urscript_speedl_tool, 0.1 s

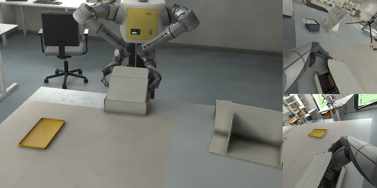R -156 845 1870, 24 60 -77, -97 22 -14, 18, tips 16 33 135, 25 68 136, 7 68 135, -11 68 131. L 71 847 1836, -43 60 -67, -90 -21 39, 1, tips 17 -40 135, 25 -56 136, 6 -58 135, -11 -56 131. Base. Camera 975, 1 44 90, 100 -3 0

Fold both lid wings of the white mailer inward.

speedl(in_tool([-0.016, -0.026, -0.110, 0.07, 0.09, 0.05]), a=5) # right
rq_move(210) # right
set_thumb([0.000, 0.000, 0.000]) # right
set_index([0.000, 0.000, 0.000]) # right
set_middle([0.000, 0.000, 0.000]) # right
set_ring([0.000, 0.000, 0.000]) # right
speedl(in_tool([0.000, 0.000, 0.000, 0.00, 0.00, 0.00]), a=5) # left
rq_move(255) # left
set_thumb([0.000, 0.000, 0.000]) # left
set_index([0.000, 0.000, 0.000]) # left
set_middle([0.000, 0.000, 0.000]) # left
set_ring([0.000, 0.000, 0.000]) # left
set_base([0.000, 0.000, 0.00])
